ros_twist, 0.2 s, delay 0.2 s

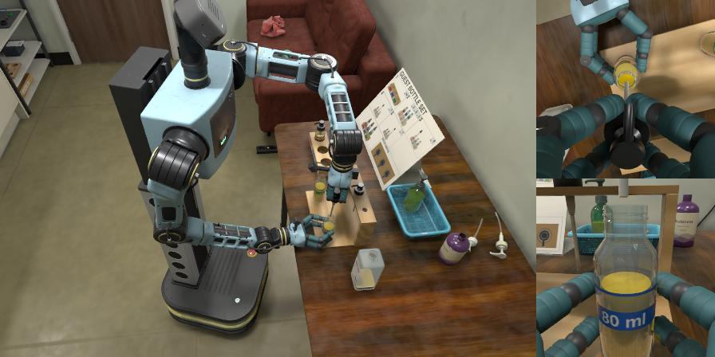R 451 -30 53, 90 44 -4, 44 -90 0, 35, tips 19 -25 130, 19 26 130, -19 26 131, -19 -26 131. L 457 -28 231, 0 0 -100, -6 100 0, 0, tips 20 8 129, 19 -8 130, -19 -10 130, -19 12 130. Base. Camera 426 -781 1132, -15 64 -75, 97 23 0

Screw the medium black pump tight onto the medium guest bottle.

right_twist: {linear: {x: 0.000, y: 0.000, z: 0.000}, angular: {x: 0.00, y: 0.00, z: 0.00}}
right_gripper: {position: 0.021}
right_thumb: {thumb_x: 0.000, thumb_y: 0.000, thumb_z: 0.000}
right_index: {index_x: 0.000, index_y: 0.000, index_z: 0.000}
right_middle: {middle_x: 0.000, middle_y: 0.000, middle_z: 0.000}
right_ring: {ring_x: 0.000, ring_y: 0.000, ring_z: 0.000}
left_twist: {linear: {x: 0.001, y: 0.000, z: -0.148}, angular: {x: 0.01, y: 0.01, z: 0.00}}
left_gripper: {position: 0.000}
left_thumb: {thumb_x: 0.000, thumb_y: 0.000, thumb_z: 0.000}
left_index: {index_x: 0.000, index_y: 0.000, index_z: 0.000}
left_middle: {middle_x: 0.000, middle_y: 0.000, middle_z: 0.000}
left_ring: {ring_x: 0.000, ring_y: 0.000, ring_z: 0.000}
cmd_vel: {linear: {x: 0.000, y: 0.000}, angular: {z: 0.00}}
